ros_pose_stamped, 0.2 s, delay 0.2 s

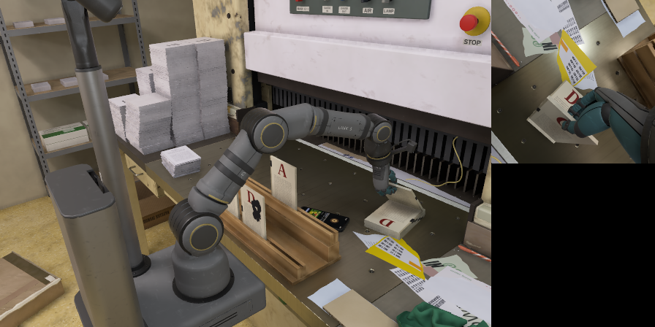R 633 -91 1006, 80 9 -59, -58 -10 -81, 2, tips 13 31 104, 18 46 105, 3 46 105. Base. Camera -235 -703 1565, 48 77 -42, 83 -55 -6
pose: {position: {x: 0.6333, y: -0.0906, z: 1.0061}, orientation: {x: -0.675, y: 0.582, z: -0.307, w: 0.334}}
gripper: {position: 0.0024}
thumb: {thumb_x: 0.0126, thumb_y: 0.0310, thumb_z: 0.1045}
index: {index_x: 0.0175, index_y: 0.0457, index_z: 0.1049}
middle: {middle_x: 0.0031, middle_y: 0.0463, middle_z: 0.1047}
base: {forward: 0.0000, left: 0.0000, turn_left: 0.000}

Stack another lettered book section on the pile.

pose: {position: {x: 0.6133, y: -0.0944, z: 0.9808}, orientation: {x: -0.679, y: 0.592, z: -0.293, w: 0.320}}
gripper: {position: 0.0000}
thumb: {thumb_x: 0.0135, thumb_y: 0.0390, thumb_z: 0.1020}
index: {index_x: 0.0173, index_y: 0.0425, index_z: 0.1038}
middle: {middle_x: 0.0032, middle_y: 0.0445, middle_z: 0.1040}
base: {forward: 0.0001, left: 0.0000, turn_left: 0.000}
